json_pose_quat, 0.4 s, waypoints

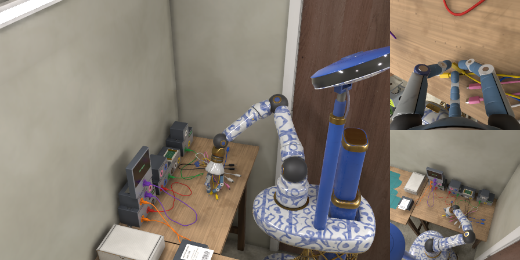R 444 -38 866, 15 35 -92, -37 -85 -38, 17, tips 0 -16 146, 14 8 146, -14 8 146. Base. Camera 140 1453 2189, 20 -82 -54, -98 -21 -4
{"arm": {"position": [0.444, -0.038, 0.866], "rotation": [0.192, -0.960, 0.200, -0.038], "gripper": 0.017, "thumb": [0.000, -0.016, 0.146], "index": [0.014, 0.008, 0.146], "middle": [-0.014, 0.008, 0.146]}, "base": [0.000, 0.000, 0.000]}

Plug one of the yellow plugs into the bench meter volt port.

{"arm": {"position": [0.444, -0.038, 0.863], "rotation": [0.191, -0.960, 0.200, -0.039], "thumb": [0.000, -0.017, 0.146], "index": [0.015, 0.008, 0.146], "middle": [-0.014, 0.009, 0.146]}}
